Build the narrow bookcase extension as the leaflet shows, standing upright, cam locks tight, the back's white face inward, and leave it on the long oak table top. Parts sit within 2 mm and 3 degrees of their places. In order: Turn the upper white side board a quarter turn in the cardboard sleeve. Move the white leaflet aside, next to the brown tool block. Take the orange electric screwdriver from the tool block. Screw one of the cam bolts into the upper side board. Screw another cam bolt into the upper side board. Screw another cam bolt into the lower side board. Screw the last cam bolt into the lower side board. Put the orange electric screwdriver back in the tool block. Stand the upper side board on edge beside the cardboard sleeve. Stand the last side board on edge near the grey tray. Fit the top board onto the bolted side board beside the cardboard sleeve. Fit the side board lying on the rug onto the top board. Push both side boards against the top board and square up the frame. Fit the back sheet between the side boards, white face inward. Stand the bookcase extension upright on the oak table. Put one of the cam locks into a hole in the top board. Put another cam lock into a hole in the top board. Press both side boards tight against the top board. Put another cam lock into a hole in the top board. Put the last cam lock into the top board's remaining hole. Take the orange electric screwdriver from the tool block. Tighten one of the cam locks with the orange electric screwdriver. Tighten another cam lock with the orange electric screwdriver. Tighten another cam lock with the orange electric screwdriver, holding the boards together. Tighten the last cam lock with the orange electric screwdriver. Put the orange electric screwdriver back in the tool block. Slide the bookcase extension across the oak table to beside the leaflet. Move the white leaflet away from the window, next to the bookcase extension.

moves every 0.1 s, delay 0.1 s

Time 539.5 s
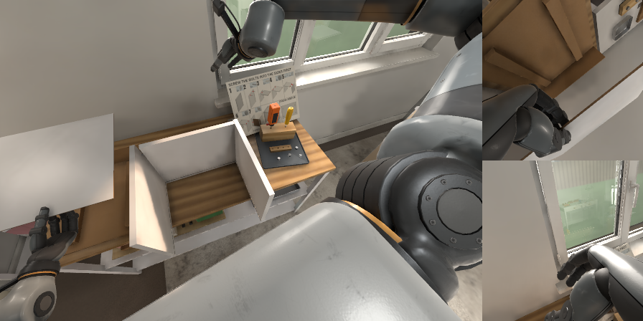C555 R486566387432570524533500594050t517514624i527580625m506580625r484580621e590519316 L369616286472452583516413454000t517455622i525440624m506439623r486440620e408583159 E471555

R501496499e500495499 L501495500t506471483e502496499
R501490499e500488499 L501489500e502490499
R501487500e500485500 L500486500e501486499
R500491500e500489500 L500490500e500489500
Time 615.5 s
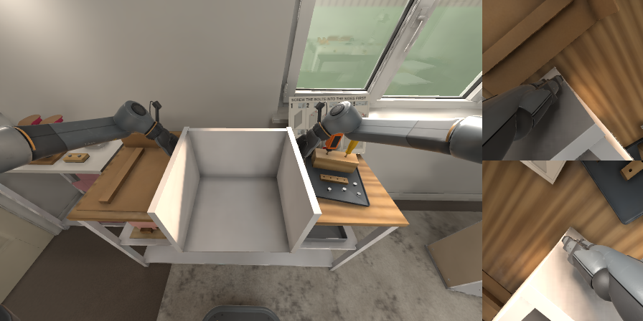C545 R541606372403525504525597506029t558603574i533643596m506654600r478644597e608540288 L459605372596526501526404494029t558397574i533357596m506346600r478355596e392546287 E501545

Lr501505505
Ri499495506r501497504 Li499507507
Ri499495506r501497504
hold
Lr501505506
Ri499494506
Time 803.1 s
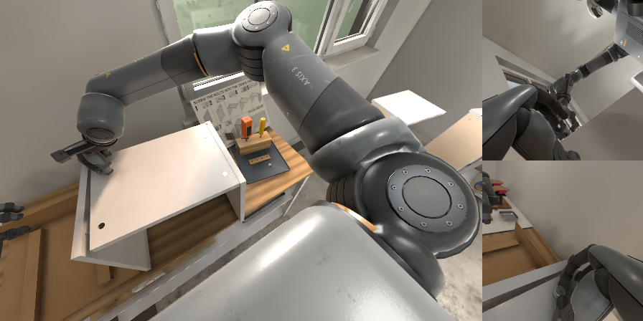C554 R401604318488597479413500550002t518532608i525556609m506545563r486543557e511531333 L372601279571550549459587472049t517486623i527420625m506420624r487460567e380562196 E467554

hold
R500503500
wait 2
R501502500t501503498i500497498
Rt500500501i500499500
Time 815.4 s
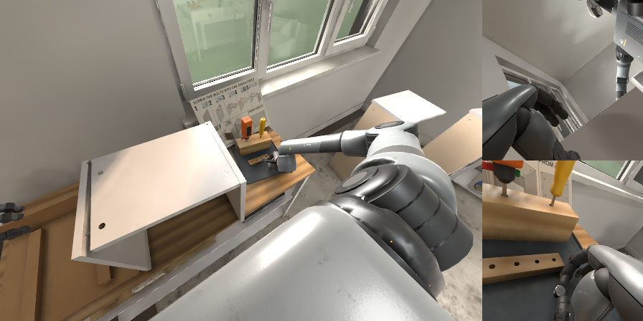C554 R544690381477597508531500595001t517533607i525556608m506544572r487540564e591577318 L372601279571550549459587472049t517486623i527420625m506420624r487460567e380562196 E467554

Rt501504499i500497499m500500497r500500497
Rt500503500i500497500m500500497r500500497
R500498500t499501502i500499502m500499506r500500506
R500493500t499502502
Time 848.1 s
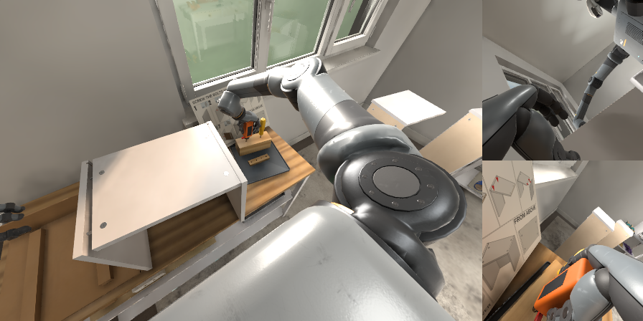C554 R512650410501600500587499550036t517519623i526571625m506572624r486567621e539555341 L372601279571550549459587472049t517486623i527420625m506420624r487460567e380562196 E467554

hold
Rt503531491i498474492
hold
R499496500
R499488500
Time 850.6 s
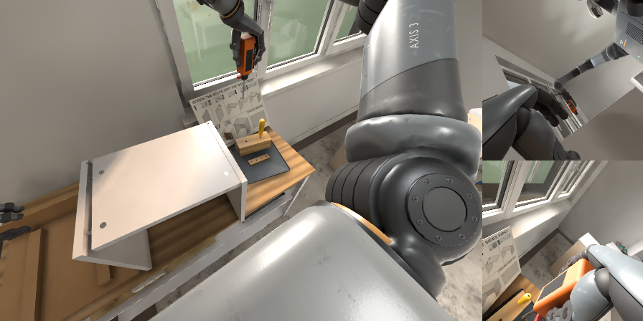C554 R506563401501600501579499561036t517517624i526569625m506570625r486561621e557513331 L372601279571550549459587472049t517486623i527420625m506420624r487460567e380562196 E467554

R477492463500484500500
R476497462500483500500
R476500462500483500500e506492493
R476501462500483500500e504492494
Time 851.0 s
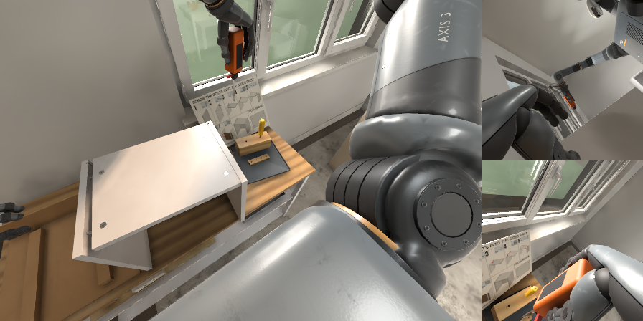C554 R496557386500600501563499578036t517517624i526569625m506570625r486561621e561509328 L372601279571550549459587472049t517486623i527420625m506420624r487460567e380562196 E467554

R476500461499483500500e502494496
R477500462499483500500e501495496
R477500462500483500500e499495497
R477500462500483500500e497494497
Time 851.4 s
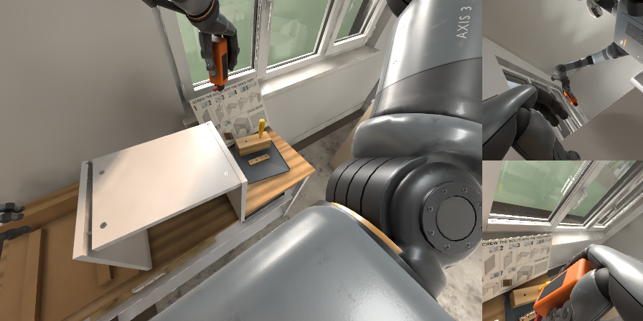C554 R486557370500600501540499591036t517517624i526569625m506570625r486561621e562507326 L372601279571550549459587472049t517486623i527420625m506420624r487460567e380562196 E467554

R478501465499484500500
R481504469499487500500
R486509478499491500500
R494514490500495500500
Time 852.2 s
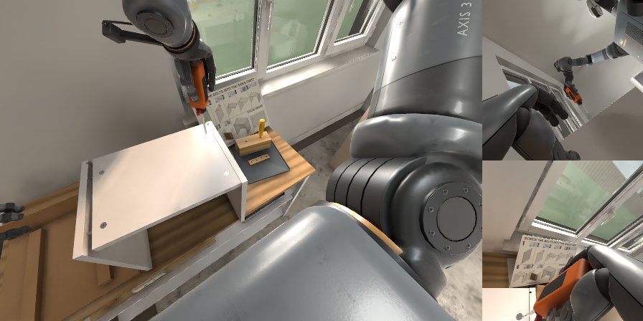C554 R474562352500600501514499599036t517517624i526569625m506570625r486561621e560506326 L372601279571550549459587472049t517486623i527420625m506420624r487460567e380562196 E467554

hold
hold
R499501502
R498502504
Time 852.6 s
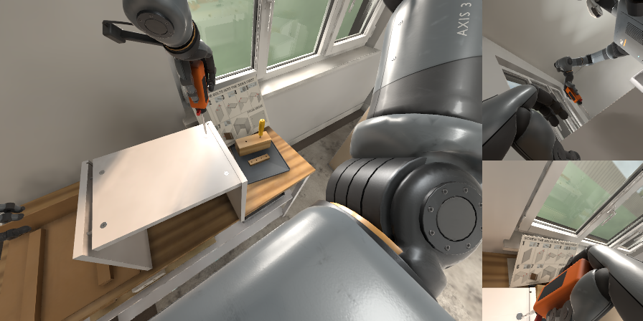C554 R474562352500600501514499599036t517517624i526569625m506570625r486561621e560506326 L372601279571550549459587472049t517486623i527420625m506420624r487460567e380562196 E467554

R498505503
R499507501
R500508500
R500508499
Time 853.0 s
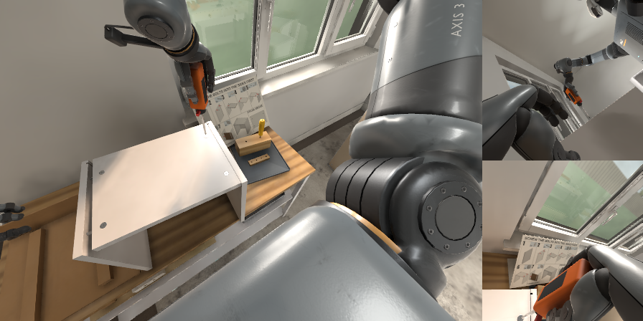C554 R473564353500600501514499599036t517517624i526569625m506570625r486561621e559506326 L372601279571550549459587472049t517486623i527420625m506420624r487460567e380562196 E467554

R501505499
hold
hold
hold
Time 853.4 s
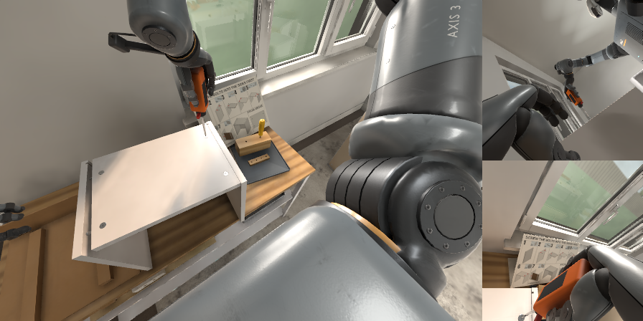C553 R473566353500600501514499599036t517517624i526569625m506570625r486561621e559507327 L372601279571550549459587472049t517486623i527420625m506420624r487460567e380562197 E467554

hold
R500503500
R500506500
R500509500
R500510500
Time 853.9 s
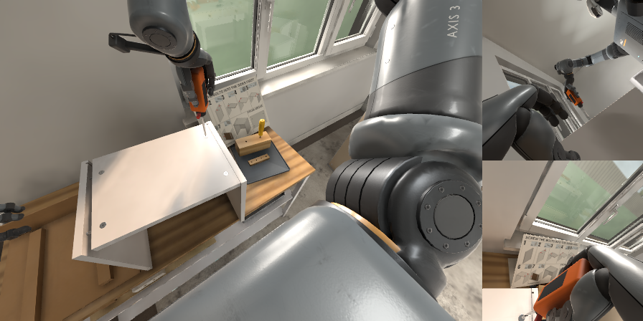C553 R473566353500600502514498599036t517517623i526569625m506570625r486561621e558507327 L372601279571550549459587472049t517486623i527420625m506420624r487460567e380562197 E467554

R501511501
R500510502
R501512501
R501512501
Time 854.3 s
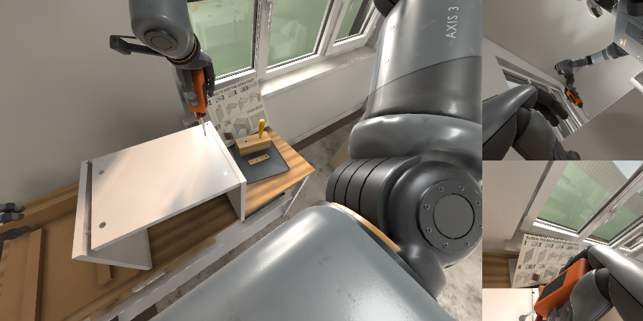C553 R473567354499600502514498599036t516517623i526569625m506570625r486561621e558507328 L372601279571550549459587472049t517486623i527420625m506420624r487460567e380562197 E467554

R501513501t504535489i498478492m500487495
hold
hold
R502514502
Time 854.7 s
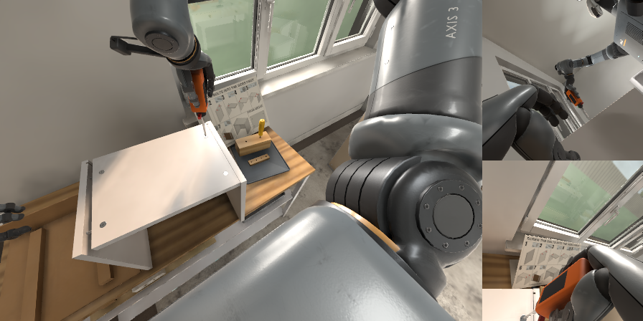C553 R473567354498600503513498599035t512519623i526569625m506572625r486561621e559508328 L372602279571550549459587472049t517486623i527420625m506420624r487460567e380562197 E467554

hold
hold
R503514500498502498500
hold
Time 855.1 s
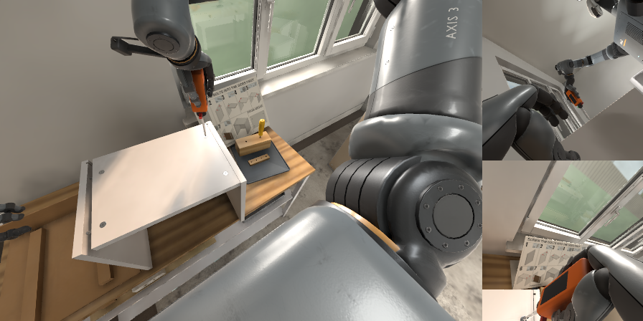C553 R473567354498600503512497599035t510519622i526569625m506573625r486561621e559508328 L372601279571550549459587472049t517486623i527420625m506420624r487460567e380562197 E467554

hold
hold
Rt510532491
hold
hold
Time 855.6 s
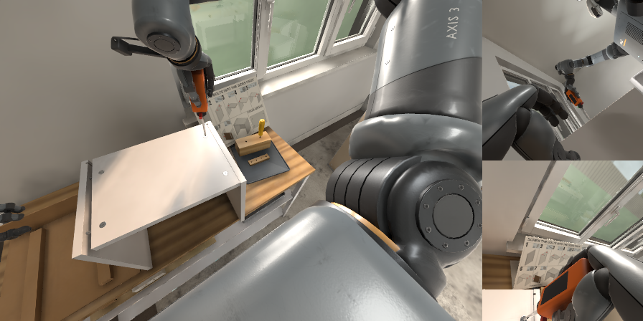C553 R473567354498600503512497599035t509520622i526569625m506573625r486561621e559508328 L372601279571550549459587472049t517486623i527420625m506420624r487460567e380562197 E467554

hold
hold
R503505501
R503496500
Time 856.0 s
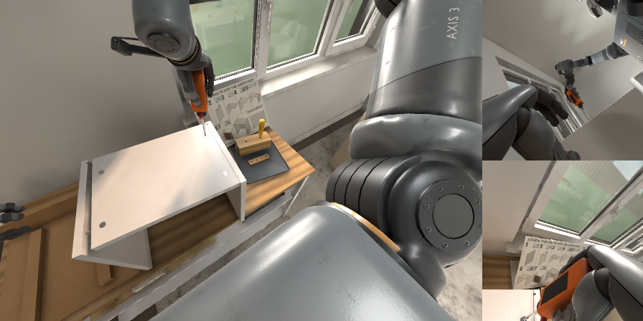C553 R473567354498600503512497599035t509520622i526569625m506573625r486561621e559508328 L372601279571550549459587472049t517486623i527420625m506420624r487460567e380562197 E467554

R503487497
R505479489499502499500
R512482475500503499500t505533491m500486496
R519489462501504500500
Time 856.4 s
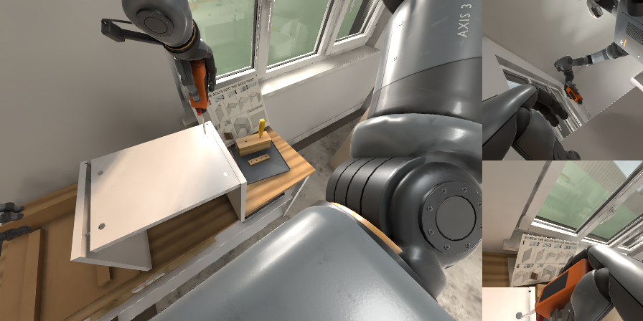C554 R475561350500600501515499599036t513519623i526570625m506572625r486561621e560506325 L372601279571550549459587472049t517486623i527420625m506420624r487460567e380562196 E467554

R523493456501505500500
R524495455500506500500e511491489
R523496456500505500500e509491489
R522496457500505499500t505533490e508492490
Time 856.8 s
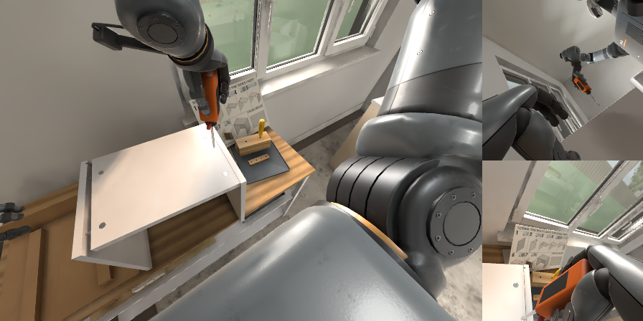C554 R484558331499600502522498598036t512519623i526569625m506572626r486561621e565504322 L372601279571550549459587472049t517486623i527420625m506420624r487460567e380562196 E467554

R519498462500504499500
R515503470500503499500
R509509483500502500500
R503513494
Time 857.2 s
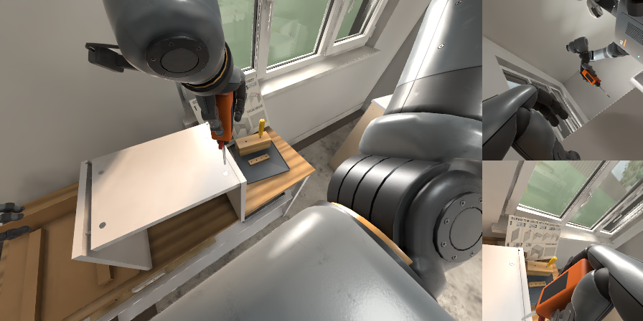C553 R492558317500600503527497596035t511519622i526569625m506572626r486561621e568502320 L372601279571550549459587472049t517486623i527420625m506420624r487460567e380562197 E467554

R500510500
hold
Rt505533490i498478493m500485495
hold
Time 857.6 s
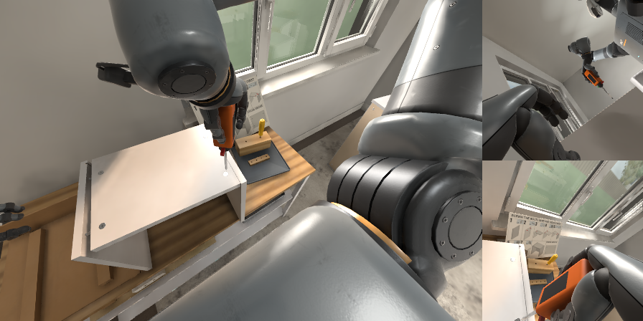C554 R492561316500600502527498596035t511519622i526569625m506572626r486561621e567502320 L372601279571550549459587472049t517486623i527420625m506420624r487460567e380562196 E467554

hold
hold
R498501499500500499500
R496502498501500498500
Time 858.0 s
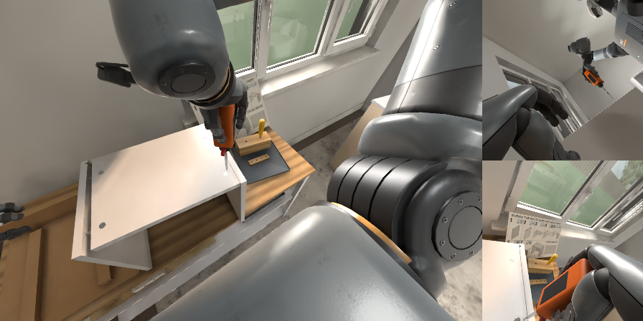C554 R492561316500600502527498596035t510519622i526569625m506572626r486561621e567502320 L372601279571550549459587472049t517486623i527420625m506420624r487460567e380562196 E467554

R496504497
R497506498501500500500
R499507499501500500500
R501508500
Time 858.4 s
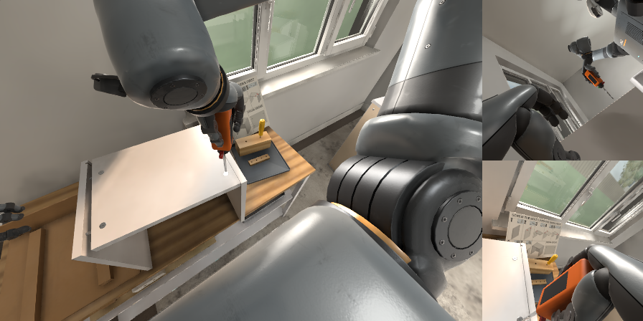C553 R491563315502600504527496596035t510519622i526569625m506572626r486561621e564501321 L372601279571550549459587472049t517486623i527420625m506420624r487460567e380562197 E467554

R501508500
R500508500
R500505499
hold
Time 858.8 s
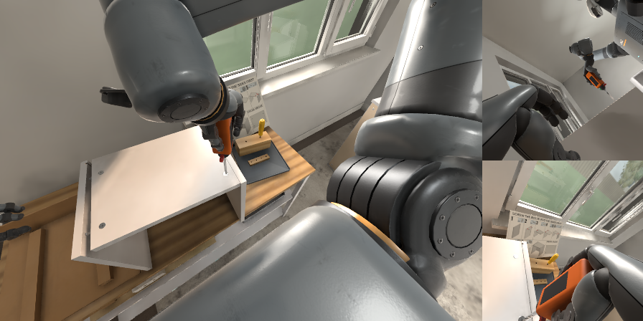C554 R490566315502600504527495596035t510519622i526569625m506572626r486561621e562501322 L372601279571550549459587472049t517486623i527420625m506420624r487460567e380562196 E467554

hold
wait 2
R500504500
R500507500
R500508500
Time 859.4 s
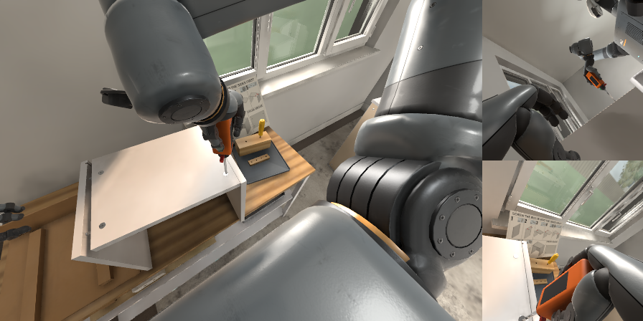C553 R491566315502600504527495596035t509519622i526569625m506572626r486561621e562501322 L372601279571550549459587472049t517486623i527420625m506420624r487460567e380562197 E467554

R501509500t506532491
R501510501
Rt510532491i498478493m500484495
hold
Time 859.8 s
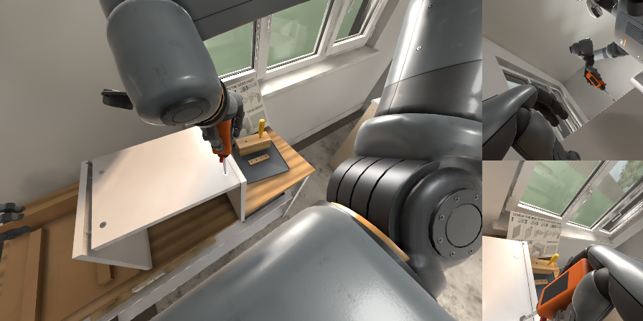C553 R490566315501600505527495596035t508519622i526569625m506573626r486561621e562502323 L372602279571550549459587472049t517486623i527420625m506420624r487460567e380562197 E467554

R501511501
hold
hold
hold
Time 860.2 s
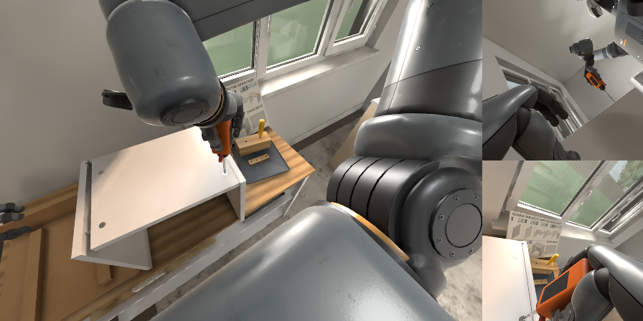C553 R490567315501600505528495596035t511519622i526569625m506572625r486561621e561502323 L372601279571550549459587472049t517486623i527420625m506420624r487460567e380562197 E467554

hold
R501509501
R502510501
hold
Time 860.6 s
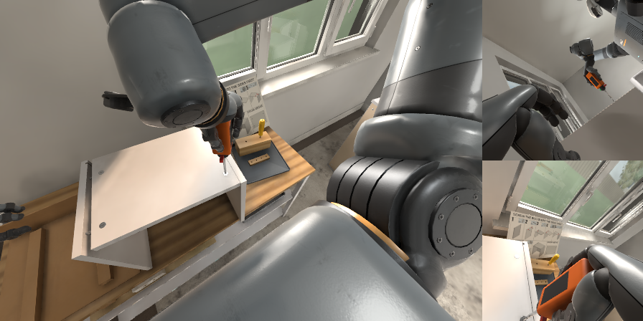C553 R490567315501600505527495596035t509519622i526569625m506573625r486561621e562502323 L372601279571550549459587472049t517486623i527420625m506420624r487460567e380562197 E467554

R502511500
hold
hold
R502502500
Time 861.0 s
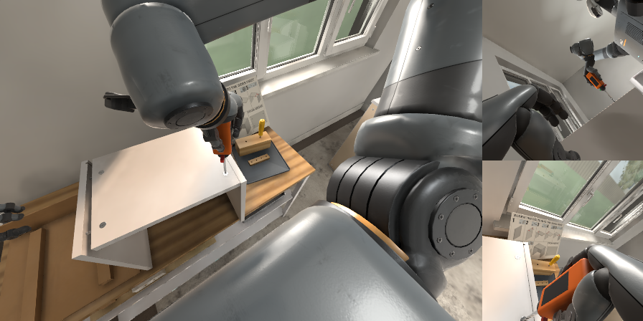C553 R490567315501600506526494596035t508520622i526569625m506574626r486561621e562502323 L372601279571550549459587472049t517486623i527420625m506420624r487460567e380562197 E467554

R501492500
R496482501
R489475500499500500500
R474476499500497500500t506533490m500486495
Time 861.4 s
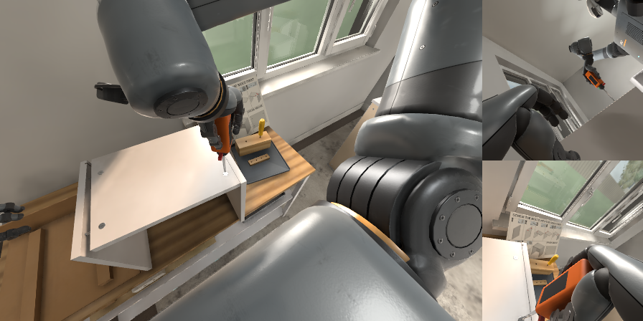C554 R490563315502600504527495596036t512519623i526569625m506572626r486561621e562501321 L372601279571550549459586472049t517486623i527420625m506420624r487460567e380562196 E467554

R460481500500495500500
R451490501500494500500e459487498
R447497501500494500500t505533490e456490497
R447500500500493500500e455494496
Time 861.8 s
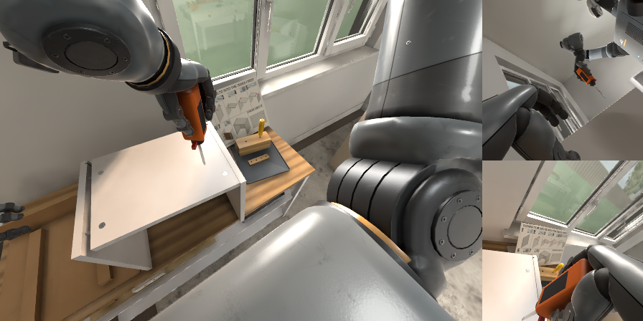C553 R474555316502600504521496598035t511519623i526569625m506572626r486561621e550497321 L372601279571550549459586472049t517486623i527420625m506420624r487460567e380562197 E467554

R448501499500493501500e457498495
R448500499500493501500e459500494
R448501500500493501500e459502492
R447501500500493501500
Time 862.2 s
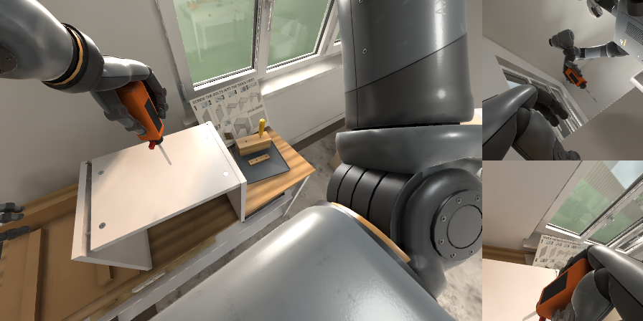C554 R451555316502600504511496599035t510519622i526569625m506573626r486561621e530496319 L372601279571550549459586472049t517486623i527420625m506420624r487460567e380562196 E467554

R447501500500493501500t505533490m500485495
R447501500500492501500
R448501500500493501500
R449500500500493501500
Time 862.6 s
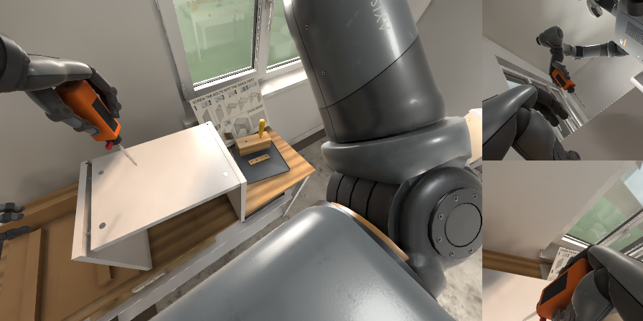C554 R428555316502600504500496600035t509519622i526569625m506573626r486561621e512499315 L372602279571550549459586472049t517486623i527420625m506420624r487460567e380562196 E467554

R450500500501493501500
R456503500501494502500
R465507500500495501500
R480511501500497501500
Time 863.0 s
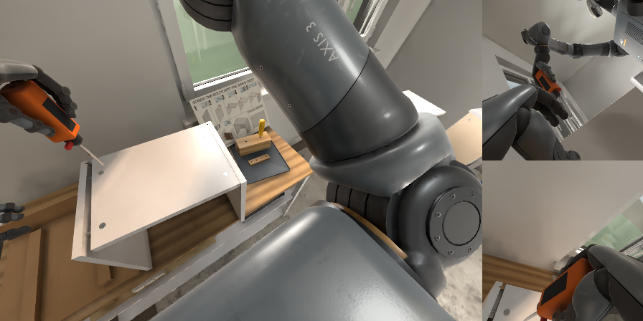C554 R407556316501600504491496599035t509519622i526569625m506573626r486561621e496505307 L372602279571550549459587472049t517486623i527420625m506420624r487460567e380562196 E467554

R494513501
R501508501
R502502501t506532491
hold
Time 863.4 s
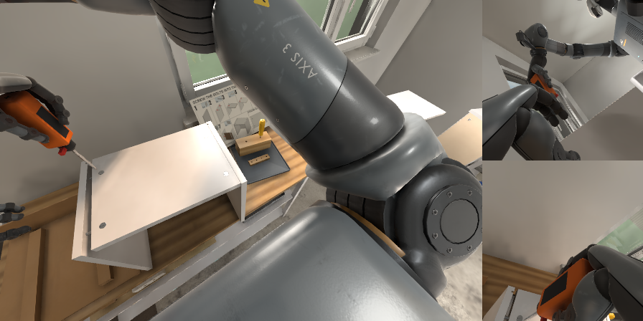C554 R401560316501600504488496599035t509519622i526569625m506573626r486561621e492509305 L372602279571550549459587472049t517486623i527420625m506420624r487460567e380562196 E467554

hold
E502500
R501500500 E517498
E545493
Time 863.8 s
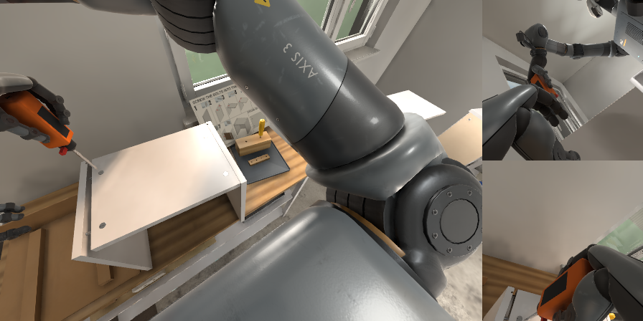C554 R402560316500600504488496599035t508519622i525569625m506573626r486561621e492509306 L372602279571550549459587472049t517486623i527420625m506420624r487460567e380562197 E468554

E580488
E610483
E630479
E635478
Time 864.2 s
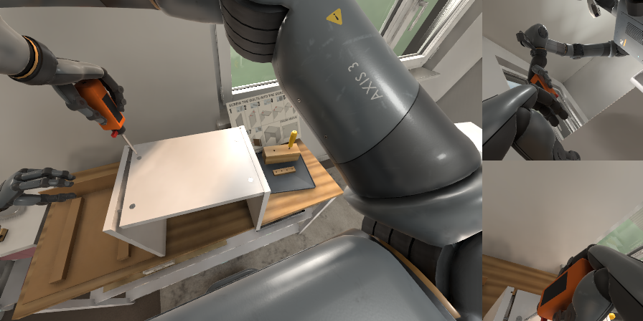C551 R429561340502600504516496599035t508519622i525569625m506573626r486561621e513510305 L390602313582550527452587484049t517486623i527420625m506420624r487460567e375563231 E484551

E625480
E601484
E566490
hold
